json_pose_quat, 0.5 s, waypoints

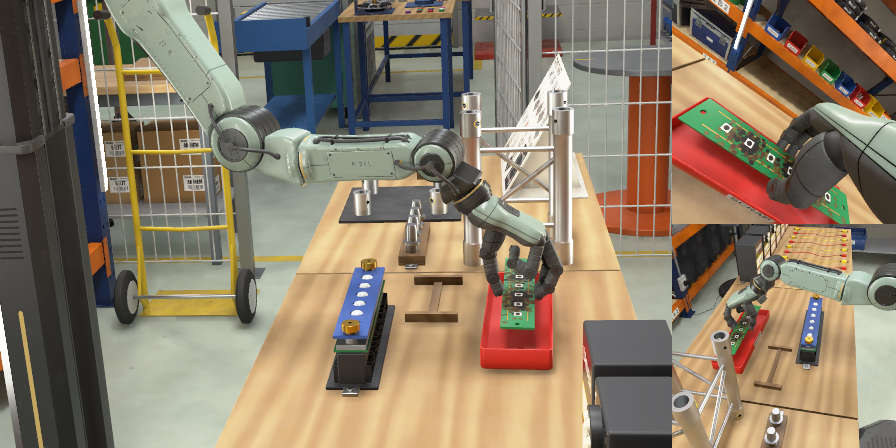R 746 -170 73, 0 0 -100, 99 -10 0, 46, tips 19 24 148, 31 89 150, 8 89 150, -13 52 67. Camera 617 -1909 736, -9 95 -30, 100 8 -6
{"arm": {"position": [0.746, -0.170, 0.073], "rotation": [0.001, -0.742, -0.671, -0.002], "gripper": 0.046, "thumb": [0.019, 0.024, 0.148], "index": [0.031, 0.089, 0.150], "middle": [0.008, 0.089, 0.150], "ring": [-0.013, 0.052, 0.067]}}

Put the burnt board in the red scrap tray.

{"arm": {"position": [0.747, -0.168, 0.049], "rotation": [-0.021, -0.747, -0.665, -0.010], "gripper": 0.031, "thumb": [0.022, 0.050, 0.142], "index": [0.029, 0.075, 0.147], "middle": [0.008, 0.076, 0.146]}}
